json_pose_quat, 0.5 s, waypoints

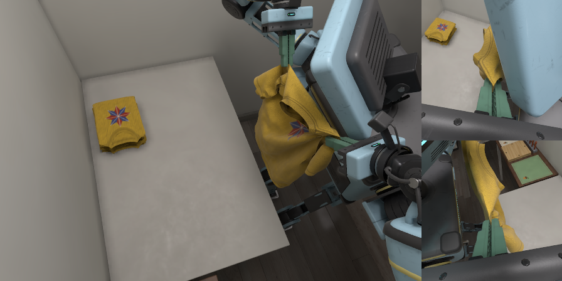R 275 -164 533, 6 71 -71, 99 -10 -1, 2. L 269 69 534, 7 -70 -71, -100 -9 0, 3. Base. Camera 646 233 1053, -21 -40 -89, -95 30 8
{"right": {"position": [0.275, -0.164, 0.533], "rotation": [0.261, -0.687, -0.617, -0.281], "gripper": 0.002}, "left": {"position": [0.269, 0.069, 0.534], "rotation": [0.254, 0.683, -0.624, 0.282], "gripper": 0.003}, "base": [0.000, 0.000, 0.000]}

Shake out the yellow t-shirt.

{"right": {"position": [0.274, -0.164, 0.535], "rotation": [0.260, -0.686, -0.618, -0.282], "gripper": 0.000}, "left": {"position": [0.267, 0.069, 0.536], "rotation": [0.254, 0.682, -0.624, 0.283], "gripper": 0.005}}
